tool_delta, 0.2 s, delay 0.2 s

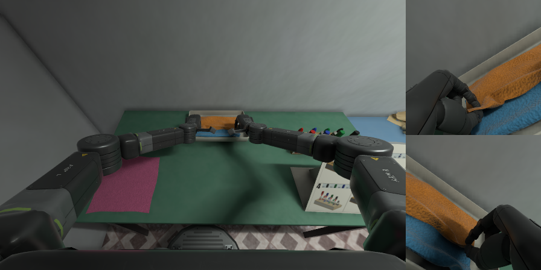R 185 645 552, -9 95 31, -5 -32 95, 0, tips 16 40 123, 20 53 124, 6 45 62, -10 43 56, -22 42 51. L -21 644 553, 14 94 31, 0 31 -95, 0, tips 17 -40 123, 19 -54 124, 6 -45 63, -10 -43 56, -22 -41 51. Base. Head 0 52. Camera 678, 0 79 61, 100 0 0

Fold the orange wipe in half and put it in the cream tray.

R500495497501499500500t501516493i500485493m500499501r500499500l500500501 L500505498t500485494i501514494m500501501r500500500l501500501 B500500500
